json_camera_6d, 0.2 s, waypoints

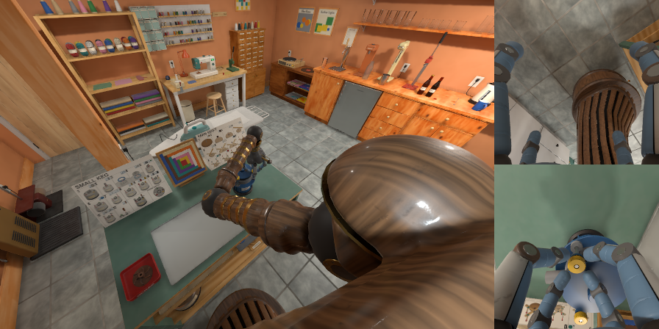R 41 36 1055, 1 70 72, -100 6 -5, 37, tips 0 -28 178, 28 0 178, 0 29 179, -28 0 178. L -465 930 387, -1 70 72, -76 -47 45, 195, tips 0 110 179, 110 0 179, 0 -110 179, -110 0 179. Base. Head -36 46. Camera 1792, 0 -70 -72
{"right": {"position": [0.041, 0.036, 1.055], "rotation": [0.080, 0.716, -0.694, -0.997, 0.061, -0.052], "gripper": 0.037, "thumb": [0.000, -0.028, 0.178], "index": [0.028, 0.000, 0.178], "middle": [0.000, 0.029, 0.179], "ring": [-0.028, 0.000, 0.178]}, "left": {"position": [-0.465, 0.930, 0.387], "rotation": [-0.654, 0.541, -0.528, -0.756, -0.473, 0.452], "gripper": 0.195, "thumb": [0.000, 0.110, 0.179], "index": [0.110, 0.000, 0.179], "middle": [0.000, -0.110, 0.179], "ring": [-0.110, 0.000, 0.179]}, "base": [0.000, 0.000, 0.000], "head": [-0.629, 0.800]}

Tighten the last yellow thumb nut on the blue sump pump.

{"right": {"position": [0.042, 0.036, 1.056], "rotation": [0.500, 0.622, -0.602, -0.866, 0.361, -0.347], "gripper": 0.032, "thumb": [0.000, -0.024, 0.179], "index": [0.024, 0.000, 0.179], "middle": [0.000, 0.023, 0.179], "ring": [-0.024, 0.000, 0.179]}, "left": {"position": [-0.465, 0.930, 0.387], "rotation": [-0.655, 0.541, -0.528, -0.756, -0.473, 0.452], "gripper": 0.195, "thumb": [0.000, 0.110, 0.179], "index": [0.110, 0.000, 0.179], "middle": [0.000, -0.110, 0.179], "ring": [-0.110, 0.000, 0.179]}, "base": [0.000, 0.000, 0.000], "head": [-0.629, 0.800]}
